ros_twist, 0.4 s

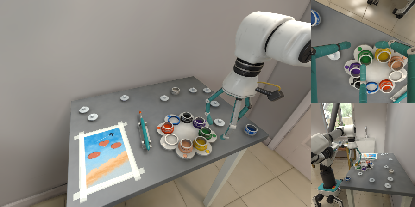R 472 -163 72, 1 1 -100, 12 99 1, 62, tips 0 -38 199, 32 18 200, -32 18 200. Base. Camera 244 174 441, 72 -31 -62, -39 -92 1

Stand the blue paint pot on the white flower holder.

twist: {linear: {x: -0.020, y: -0.233, z: -0.018}, angular: {x: 0.00, y: -0.01, z: 0.20}}
gripper: {position: 0.064}
thumb: {thumb_x: 0.000, thumb_y: 0.000, thumb_z: 0.000}
index: {index_x: 0.000, index_y: 0.000, index_z: 0.000}
middle: {middle_x: 0.000, middle_y: 0.000, middle_z: 0.000}
cmd_vel: {linear: {x: 0.000, y: 0.000}, angular: {z: 0.000}}
